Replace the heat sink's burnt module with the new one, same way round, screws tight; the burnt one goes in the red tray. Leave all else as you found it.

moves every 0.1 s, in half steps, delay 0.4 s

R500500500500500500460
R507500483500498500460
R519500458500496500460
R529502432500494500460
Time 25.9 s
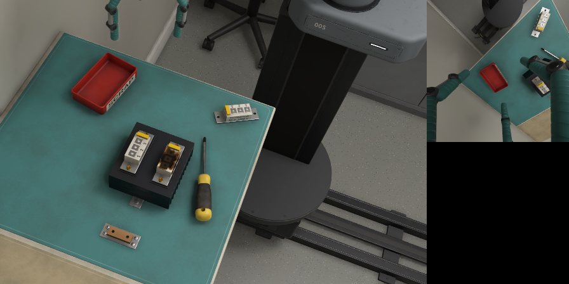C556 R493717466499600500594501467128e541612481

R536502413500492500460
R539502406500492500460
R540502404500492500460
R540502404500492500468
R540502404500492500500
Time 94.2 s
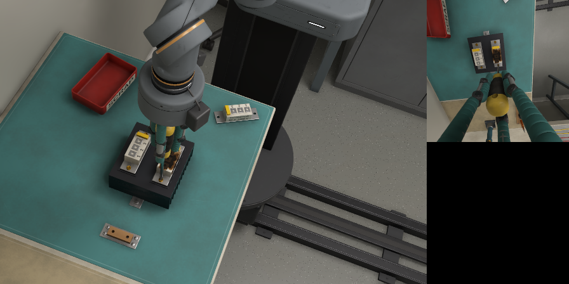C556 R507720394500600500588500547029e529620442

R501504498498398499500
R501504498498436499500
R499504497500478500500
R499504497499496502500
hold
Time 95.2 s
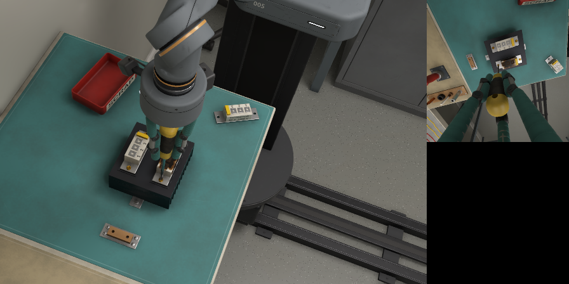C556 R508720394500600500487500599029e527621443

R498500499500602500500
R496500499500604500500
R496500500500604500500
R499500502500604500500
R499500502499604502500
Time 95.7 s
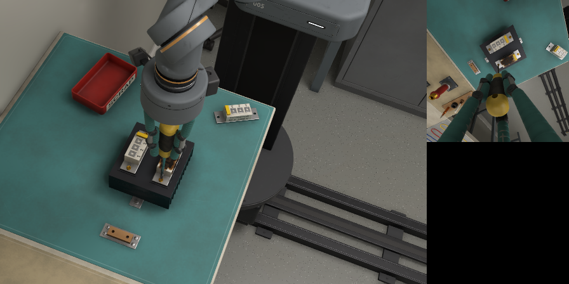C556 R508718394500600500529500596029e528620443

R499500504501606503500
R499498504502606501500
R499498502500604500500
R499500502499604502500
R501500503499606502500
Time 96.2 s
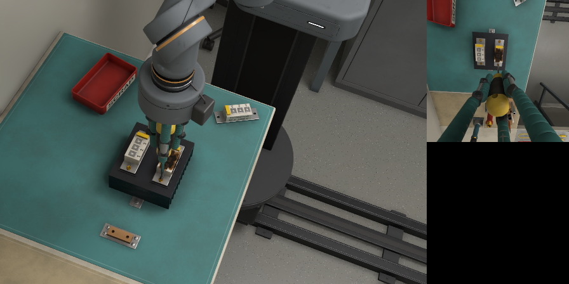C556 R507718394500600500596500527029e530619442

R501500503499606502500
R501500503500604500500
R503500503500604500500
R503500503502606501500
R504500501502604501500
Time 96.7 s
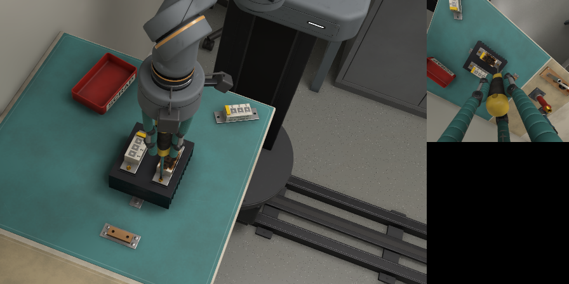C556 R507718394500600500574500433029e533619441

R503500499501604503500
R502498501499606502500
R502498501499606502500
R503500499499604502500
R503500497502604501500
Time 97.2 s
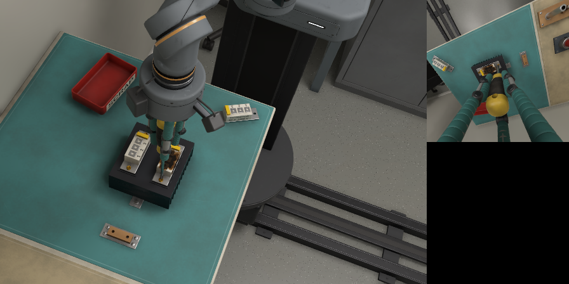C556 R508719395500600500484500401029e536619440

R503500497502606501500
R503500499501598503500
R500506500499560502500
R500510500500514500500
R499508502501460498500
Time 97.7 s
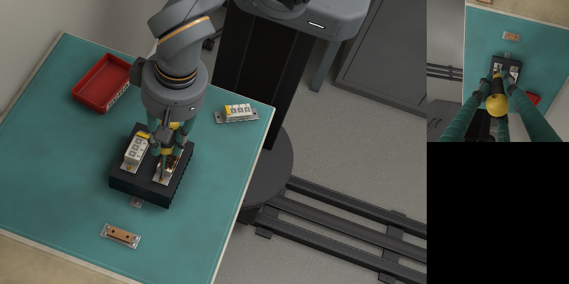C556 R508718395500600500408500461029e539620438

R499504502500418500500
R499504502498402499500
R497504501501398498500
R496504499501398498500
R496504500501398498500
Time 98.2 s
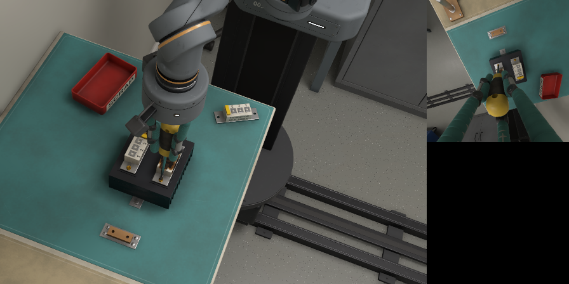C556 R508720395500600500403500475029e539620438

R497504501498396499500
R498504499498396499500
R497504497500398500500
R497504497501404498500
R498504499498438499500
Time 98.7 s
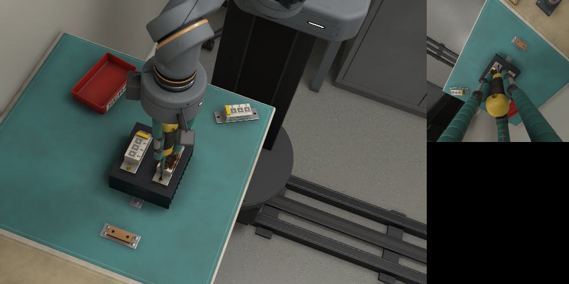C556 R508720395500600500464500407029e536619439

R500504500498478499500
hold
hold
hold
R500504500500492500500
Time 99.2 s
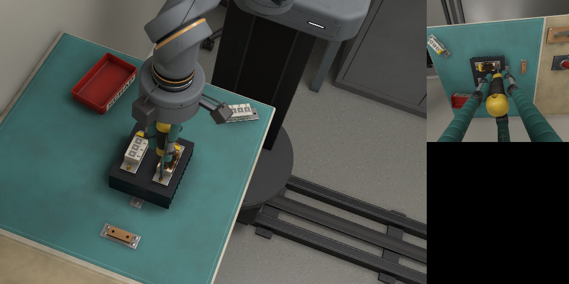C556 R507719395500600500537500407029e534619440

R500504500500454500500
R499504497501412498500
R497504497501392498500
R499504497499390497500
R499504497499390497500
